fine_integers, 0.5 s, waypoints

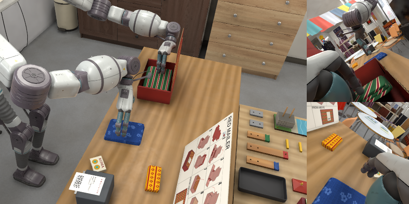R 703 -148 80, 1 -3 -100, 10 -99 3, 119, tips 22 -27 144, 30 143 146, 6 143 147. L 760 286 81, 3 -50 -86, -4 86 -50, 29, tips 23 -22 155, 30 -70 154, 6 -73 154. Base. Camera 986 -1057 1050, -14 74 -66, 97 25 8
70344,-14757,8012,31110,1573,144,11900,2169,-2720,14422,2968,14276,14591,565,14336,14672,76008,28633,8119,-681,30119,-8112,2860,2332,-2236,15454,2965,-7019,15445,584,-7254,15436,0,0,0

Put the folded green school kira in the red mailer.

70239,-14742,7916,31174,1668,95,11865,2170,-2748,14411,2977,14304,14525,565,14300,14598,75909,28485,7000,-726,30592,-6552,5258,2140,-1985,15287,2968,-9813,15329,577,-9520,15409,-18,14,4
